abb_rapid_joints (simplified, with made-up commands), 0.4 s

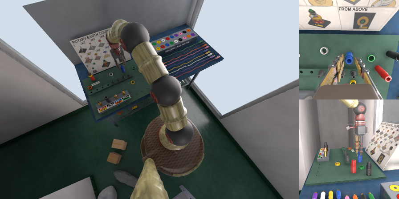R joints -4 40 20 66 0 53 0, 752 47 950, 0 0 -100, 6 -100 0, 40. Torso joints 268. Camera 34 163 1737, 36 -20 -91, -48 -88 0
MoveAbsJ [-3.6,40.2,20.1,66.3,0.1,53.0,0.0], v10, fine, tool0;
g_MoveTo 39.7;
Set_torso [268.0];

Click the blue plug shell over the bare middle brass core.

g_MoveTo 14.4;
